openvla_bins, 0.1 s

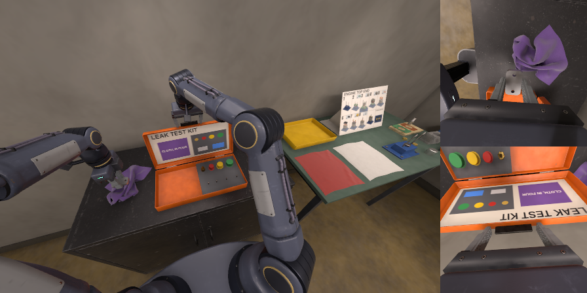R -145 -112 684, -10 44 89, -96 20 -20, 98. L -397 137 580, 0 71 70, -29 -67 68, 33. Base. Camera 651, 0 -71 -70

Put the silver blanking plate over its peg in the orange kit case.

128 128 128 128 128 128 227 140 128 131 128 128 128 65 128 128 128
